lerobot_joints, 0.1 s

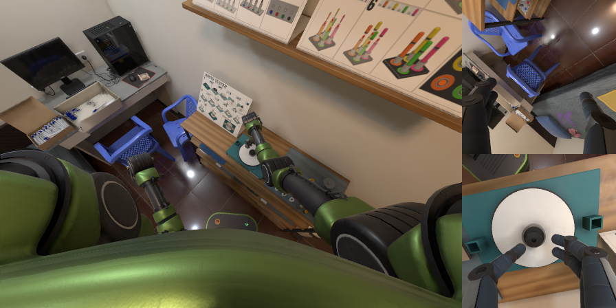R joints -17 32 46 -20 -110 -34, 575 -97 108, 2 4 -100, 65 76 4, 41, tips 0 -30 145, 12 28 147, -12 28 147. L joints 35 -18 124 -26 -106 -32, 327 462 215, 42 39 -82, -90 5 -44, 126, tips 0 75 145, 12 -74 147, -12 -74 147. Torso joints 816. Base. Camera 96 7 981, 44 4 -90, 8 -100 0
{"right_j1.pos": -17.4, "right_j2.pos": 32.3, "right_j3.pos": 46.0, "right_j4.pos": -19.5, "right_j5.pos": -110.4, "right_j6.pos": -33.6, "right_grip.pos": 32, "right_thumb_x.pos": 0.0, "right_thumb_y.pos": -29.8, "right_thumb_z.pos": 145.3, "right_index_x.pos": 11.5, "right_index_y.pos": 28.0, "right_index_z.pos": 146.6, "right_middle_x.pos": -11.5, "right_middle_y.pos": 27.7, "right_middle_z.pos": 146.7, "left_j1.pos": 35.2, "left_j2.pos": -17.7, "left_j3.pos": 124.1, "left_j4.pos": -25.6, "left_j5.pos": -105.8, "left_j6.pos": -32.2, "left_grip.pos": 100, "left_thumb_x.pos": 0.0, "left_thumb_y.pos": 75.2, "left_thumb_z.pos": 145.4, "left_index_x.pos": 11.5, "left_index_y.pos": -74.0, "left_index_z.pos": 146.6, "left_middle_x.pos": -11.5, "left_middle_y.pos": -74.0, "left_middle_z.pos": 146.6, "t1.pos": 815.8, "forward.pos": 0.0, "left.pos": 0.0, "turn_left.pos": 0.0}

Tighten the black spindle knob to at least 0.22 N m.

{"right_j1.pos": -20.4, "right_j2.pos": 24.9, "right_j3.pos": 58.2, "right_j4.pos": -34.3, "right_j5.pos": -99.0, "right_j6.pos": -66.0, "right_grip.pos": 32, "right_thumb_x.pos": 0.0, "right_thumb_y.pos": -29.7, "right_thumb_z.pos": 145.4, "right_index_x.pos": 11.5, "right_index_y.pos": 28.2, "right_index_z.pos": 146.6, "right_middle_x.pos": -11.5, "right_middle_y.pos": 28.1, "right_middle_z.pos": 146.8, "left_j1.pos": 35.2, "left_j2.pos": -17.7, "left_j3.pos": 124.1, "left_j4.pos": -25.6, "left_j5.pos": -105.8, "left_j6.pos": -32.2, "left_grip.pos": 100, "left_thumb_x.pos": 0.0, "left_thumb_y.pos": 75.2, "left_thumb_z.pos": 145.4, "left_index_x.pos": 11.5, "left_index_y.pos": -74.1, "left_index_z.pos": 146.5, "left_middle_x.pos": -11.5, "left_middle_y.pos": -74.1, "left_middle_z.pos": 146.5, "t1.pos": 815.8, "forward.pos": 0.0, "left.pos": 0.0, "turn_left.pos": 0.0}
